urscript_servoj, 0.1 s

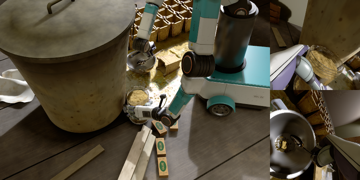R joints 69 1 -116 49 55 -88 137, 417 -103 106, -43 -14 -89, 32 -95 0, 0, tips 15 41 121, 23 54 121, 6 55 122, -8 29 64, -17 31 56. L joints 24 36 -55 42 37 53 81, 418 291 127, 43 -80 -43, -88 -47 0, 93, tips 11 16 119, 22 -114 112, 4 -102 122, -12 -97 119, -28 -112 91. Torso joints 5. Camera 182 1193 1204, 18 -67 -72, -98 -22 -4
servoj([1.2037, 0.0114, -2.0256, 0.8500, 0.9612, -1.5412, 2.3974]) # right
rq_move(255) # right
set_thumb([0.015, 0.041, 0.121]) # right
set_index([0.023, 0.054, 0.121]) # right
set_middle([0.006, 0.055, 0.122]) # right
set_ring([-0.008, 0.029, 0.064]) # right
set_little([-0.017, 0.031, 0.056]) # right
servoj([0.4184, 0.6295, -0.9683, 0.7401, 0.6479, 0.9288, 1.4213]) # left
rq_move(0) # left
set_thumb([0.011, 0.016, 0.119]) # left
set_index([0.022, -0.114, 0.112]) # left
set_middle([0.004, -0.102, 0.122]) # left
set_ring([-0.012, -0.097, 0.119]) # left
set_little([-0.028, -0.112, 0.091]) # left
set_torso([0.005])

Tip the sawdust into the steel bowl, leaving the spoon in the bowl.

servoj([1.2374, 0.1242, -1.9746, 1.0377, 0.9695, -1.4992, 2.4597]) # right
set_thumb([0.017, 0.052, 0.117]) # right
set_index([0.023, 0.048, 0.119]) # right
set_middle([0.006, 0.050, 0.120]) # right
set_ring([-0.008, 0.029, 0.063]) # right
set_little([-0.017, 0.031, 0.057]) # right
servoj([0.4182, 0.6299, -0.9683, 0.7409, 0.6482, 0.9276, 1.4216]) # left
set_thumb([0.010, 0.013, 0.119]) # left
set_index([0.022, -0.115, 0.112]) # left
set_middle([0.004, -0.101, 0.123]) # left
set_ring([-0.012, -0.093, 0.120]) # left
